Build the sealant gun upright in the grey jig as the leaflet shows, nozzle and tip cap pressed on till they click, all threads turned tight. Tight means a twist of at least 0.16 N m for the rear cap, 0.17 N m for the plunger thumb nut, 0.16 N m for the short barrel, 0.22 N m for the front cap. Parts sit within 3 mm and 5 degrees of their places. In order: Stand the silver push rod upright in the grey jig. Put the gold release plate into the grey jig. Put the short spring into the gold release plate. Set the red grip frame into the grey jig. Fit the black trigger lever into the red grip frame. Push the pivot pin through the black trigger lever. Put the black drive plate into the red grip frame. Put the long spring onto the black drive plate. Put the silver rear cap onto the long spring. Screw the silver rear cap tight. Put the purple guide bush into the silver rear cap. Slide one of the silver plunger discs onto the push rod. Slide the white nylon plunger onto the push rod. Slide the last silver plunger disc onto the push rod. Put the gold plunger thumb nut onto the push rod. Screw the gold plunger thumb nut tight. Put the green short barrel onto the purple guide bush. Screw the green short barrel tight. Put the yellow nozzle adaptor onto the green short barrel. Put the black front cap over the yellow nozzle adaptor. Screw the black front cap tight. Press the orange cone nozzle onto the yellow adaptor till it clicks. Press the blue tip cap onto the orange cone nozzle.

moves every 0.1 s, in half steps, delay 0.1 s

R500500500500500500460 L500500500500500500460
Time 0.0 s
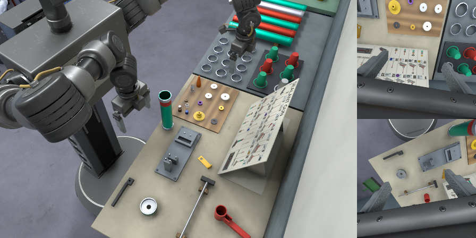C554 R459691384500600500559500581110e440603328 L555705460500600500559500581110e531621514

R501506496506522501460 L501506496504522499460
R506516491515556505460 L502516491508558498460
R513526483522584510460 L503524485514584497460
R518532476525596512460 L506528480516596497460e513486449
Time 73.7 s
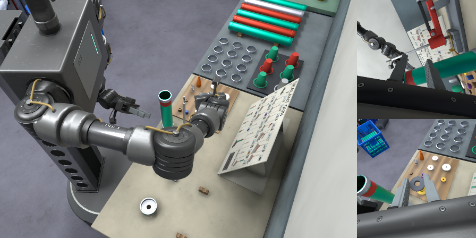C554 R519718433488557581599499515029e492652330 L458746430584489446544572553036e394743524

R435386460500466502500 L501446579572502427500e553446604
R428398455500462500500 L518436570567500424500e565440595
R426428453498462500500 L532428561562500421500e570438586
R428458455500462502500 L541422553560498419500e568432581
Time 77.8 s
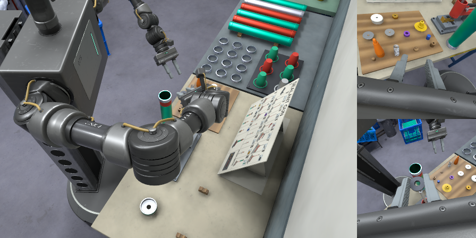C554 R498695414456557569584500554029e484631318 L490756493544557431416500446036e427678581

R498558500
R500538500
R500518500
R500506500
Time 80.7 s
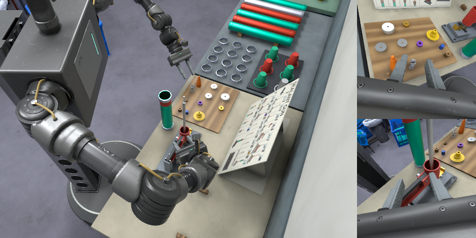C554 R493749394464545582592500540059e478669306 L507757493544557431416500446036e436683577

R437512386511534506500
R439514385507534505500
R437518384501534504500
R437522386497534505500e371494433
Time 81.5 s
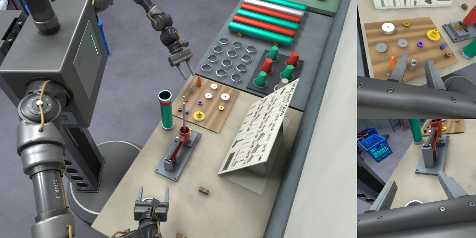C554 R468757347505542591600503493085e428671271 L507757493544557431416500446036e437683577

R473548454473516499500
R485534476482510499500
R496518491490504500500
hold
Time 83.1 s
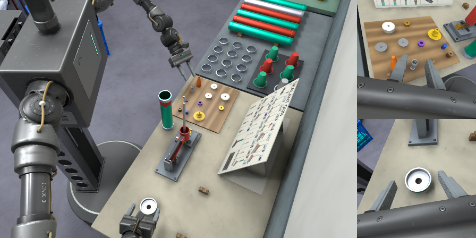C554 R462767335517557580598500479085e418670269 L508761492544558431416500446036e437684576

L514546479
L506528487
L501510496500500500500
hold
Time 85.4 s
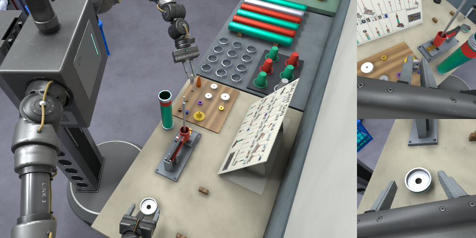C554 R462767335517557580598500479085e418670269 L508729465524558422404500471015e455679569

L491404410498534500500
L491406412500536500500
L493404410500538500500
L493408410500540500500
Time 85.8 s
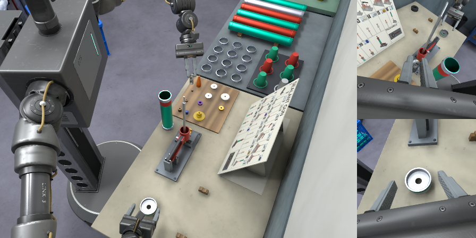C554 R462767335517558580598500479085e418670269 L507707445502557418400500497015e477670554

L491412412500546500500
L490420425500548500500
L491434441500548500500
L493454463500540500500
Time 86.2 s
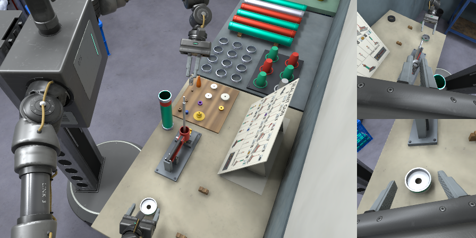C554 R462767335517557580598500479085e418670269 L505692430480558421403500525015e489661540

L497472482500530500500
L499486494498516500500
hold
L498500502
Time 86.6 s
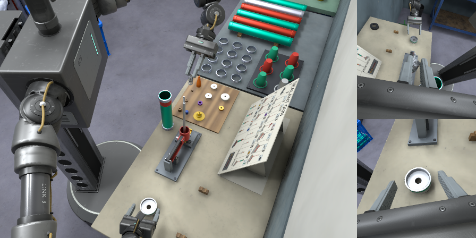C554 R462767335517557580598500479085e418670269 L504685424463557427411500546015e494653528

L500500502500500500500
hold
L500500500
L494502489
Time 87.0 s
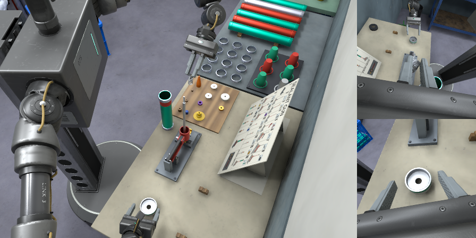C554 R462767335517557580598500479085e418670269 L504685425462557427411500546015e495653528

L481504467
L474504452502500500500e512502469
L476504452e510500468
L480506461e512504475
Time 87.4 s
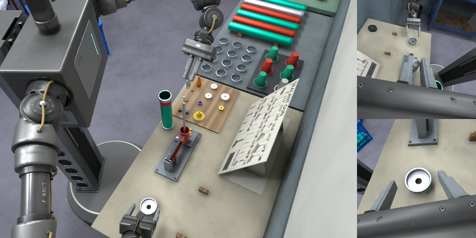C554 R462767335517558580598500479085e418670268 L501685418462558428411500546015e497654523

L484506470e506506480
L490506481
L494508491
L497522494
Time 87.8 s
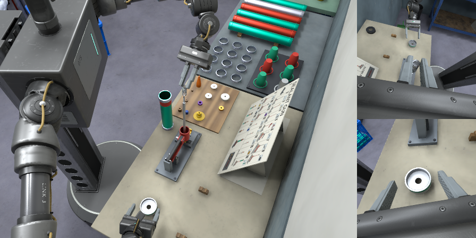C554 R462767335517557580598500479085e418670269 L499686413462558428411500546015e498655520

L498548498
L500558500
L500550502
L500528502
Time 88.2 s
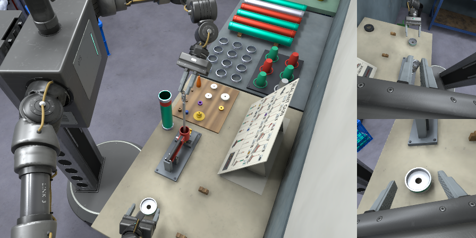C554 R462767335517557580598500479085e418670269 L498694412462558428411499546015e498660520

hold
L498502500
hold
hold
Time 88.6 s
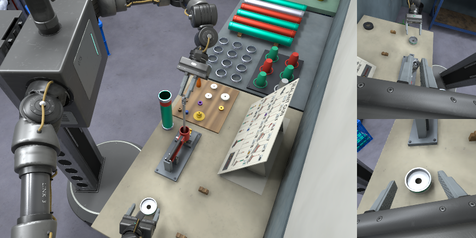C554 R462767335517557580598500479085e418670269 L498698412462558428411500546015e497662520

L500534500
L500568500
L500596500
L502602502
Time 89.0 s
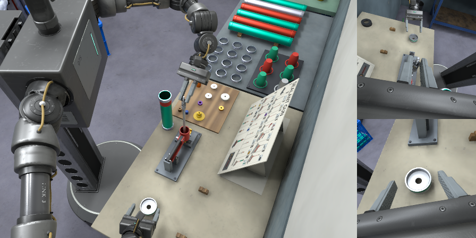C554 R462767335517557580598500479085e418670269 L498709412462558428411500546015e497668520

L500608502
L500608502
L500608500
R500504502 L500608500
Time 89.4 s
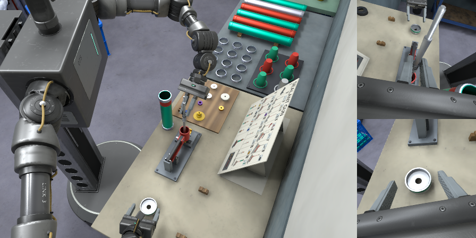C554 R462767335517557580598500479085e418670269 L498731412462558428411499546015e495680518

R503526514 L500600500
R506550523500502500500 L500586502
R507556527 L500564500
R505548524 L500542500
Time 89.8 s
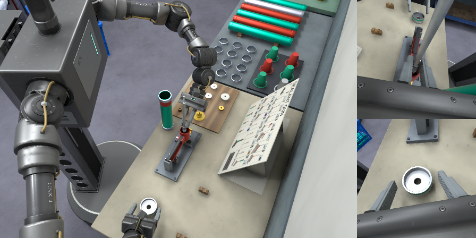C554 R463774338518557580598500479085e422673270 L498748412462558428411500546015e493687515

R503528514500500500500 L498520500
hold
hold
R500498500500500500475 L500500502500500500510
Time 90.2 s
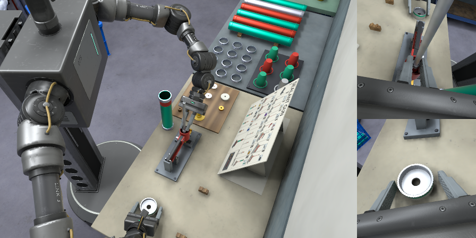C554 R463779341518557580598500479085e426679272 L498752412462558428411500546015e493690514

R500500500 L500500500500500500507
hold
L500498500
hold
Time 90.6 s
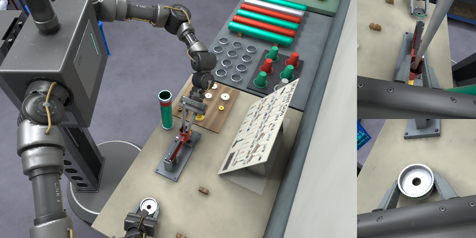C554 R463779341517557580598500479065e426679272 L498752412462558428411500546022e493690514

hold
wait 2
R500472502 L510484520
R502444508500498500500 L520462539498500500500
R505416526500494500500 L519430535488498502500
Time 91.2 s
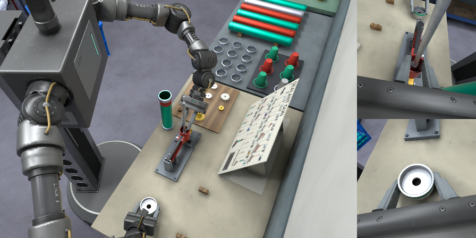C554 R463776341518557580598500479065e425678272 L500750414462558428411500546022e493689515

R507402548500488500500 L505408515477496506527
R510392561500486500500 L496380503465492509500
R512392565500484500500 L492366502458488512500
R513392567502484500500 L485360509454484515500
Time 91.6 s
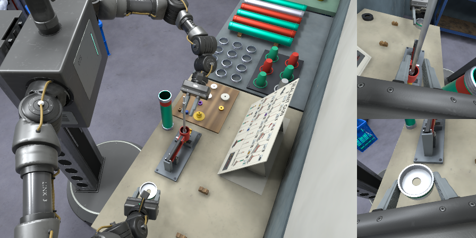C554 R465756350511558581599500486065e421669269 L501729418464543417409504542032e490686525

R516394570502484500500e525470501 L477362517452478515500
R518398574500484500500e540476507 L467372529450472518500
R521400575500482500500e555478512 L459384539449464520500
R521402579500482502500e569476517 L453404550449456522500
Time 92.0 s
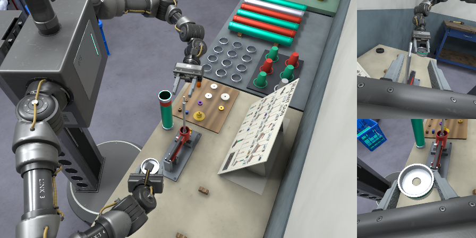C554 R468735365502558582600500497065e425663269 L496703422476510403403505525049e478693541

R524406581502482500500 L448424557454452523500
R528410582502482500500 L445454562458448524500
R530412584502480500500 L445478564462444526500
R533416585500480500500 L445510565467440529500
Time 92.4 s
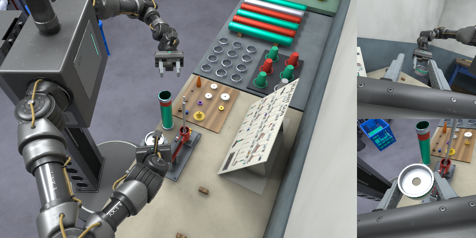C554 R474714383490557581599500512065e445656276 L483689434516476404401490486049e446708559

R532422583500480500500e599456558 L451530564473442528500e347556519
R524446563500486500500e572466547 L466534547484456521500e387540505
R513472536502492500500e540482529 L483526526492474514500e436522498
R510486519502494500500 L489518504495486507500e446532484
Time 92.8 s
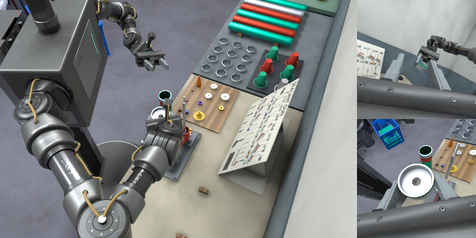C554 R478703396482558579598500522065e459650285 L476694444546469417412474461049e426715562

R509488513 L489510494495492505500e407560459
R509488515500496500500 L491514506497490505500e357576436
R506486519500496500500 L494524522499486506500e351558435
R506486519500494500500 L494526523499486506500e387532451
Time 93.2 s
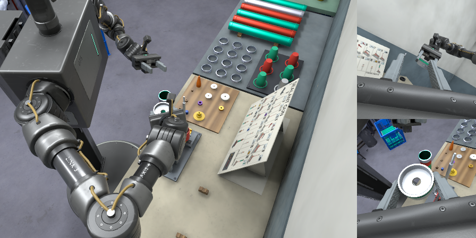C554 R480700399479557579597500525065e463648288 L475697445553469421416470455049e408726554

R507488517 L495522515499488506500e424516464
R511488516500496500500 L496520511499488506500e439510471
R509486517502496500500 L494516509497488507500e446506476
R513482526500492500500 L487528517498484509500e431500470
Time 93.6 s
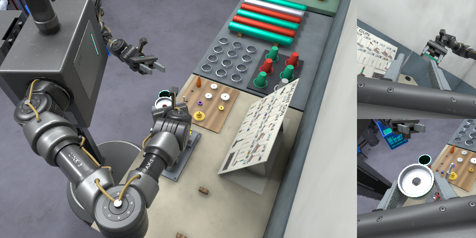C554 R482697403476557578596500529065e467646292 L473702448562471427423465447049e387731544

R529470556500482500500 L479566530497468517500e384492449
R544464579500472500500 L475606541499452525500e351482425
R548476580500468500500 L475630541499448529500
R545492563500472500500 L480638534501450526500
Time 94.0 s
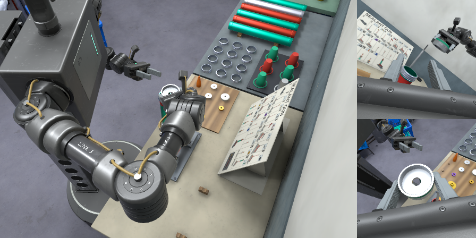C554 R488692414465557574591500542065e477642303 L469717454581479445442456432049e368729536

R532502537502480500500 L488638525505454524500
R519504517502488500500 L493634516506460523500
R507504505 L496610511506468519500
L498580509503478516500e493508451
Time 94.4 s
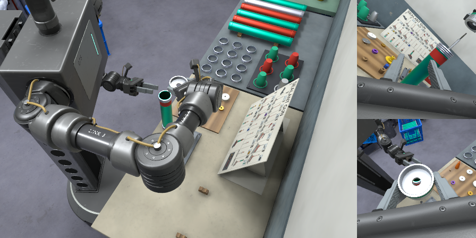C554 R494692421456557569584500554065e486640318 L467744459596495471472451418049e351727516

L499544506502488508500e502506481
Le504504497
hold
hold
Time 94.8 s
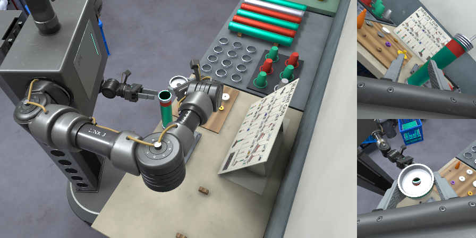C554 R494693422456557569584500554065e486640319 L467752460598500478481450415049e350728509

hold
hold
R509502484
R518504468
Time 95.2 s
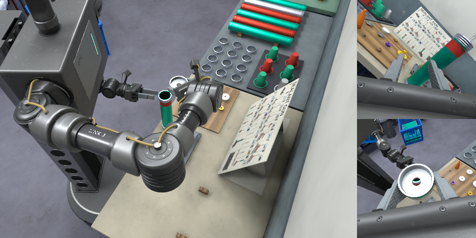C554 R494693421456557569584500554065e486640319 L467752460598500478481450415049e350728509

R521506461
R517506470
R511508482
R504516491
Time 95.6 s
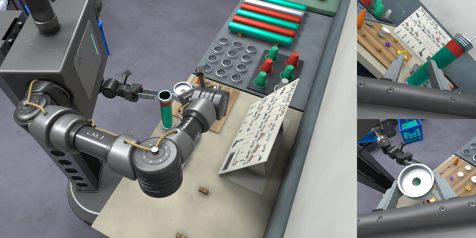C554 R498694415456557570584500553065e484640316 L467752460598500478481451415049e350728509

R502548498
R502578498
R500574500
R500548500
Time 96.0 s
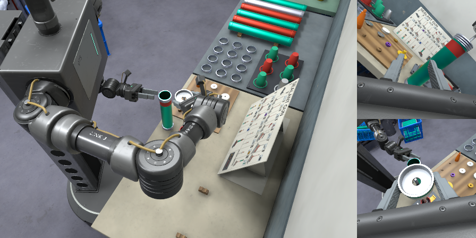C554 R498705414456557569584500554065e485644316 L467752460598500478481451415049e350728509

R498518500 L498500500
R498504500498500498500
hold
hold
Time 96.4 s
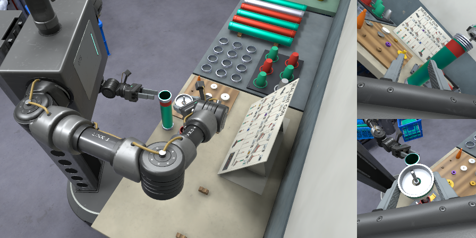C554 R498709414456558569584500554065e486648317 L466752460598500478481451415049e350728509

hold
L479506486461502511460
L458510473425504521460
L448512463401504525460
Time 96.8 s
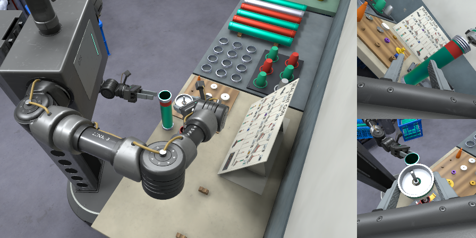C554 R498709414456558569584500554065e486647317 L464753458597501477483436425047e349728509

L454512462397504526460
L460512461395504528500
R502500500 L466512460396506530500
L471512457396506532500
